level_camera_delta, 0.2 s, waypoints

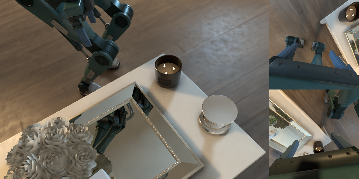R -194 446 552, 10 99 -3, 1 3 100, 110. L -72 414 778, 0 100 0, -26 0 -96, 110. Camera 1161, -9 82 56, 99 10 0

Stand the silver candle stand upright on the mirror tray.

R531502481493470489500 L500500500
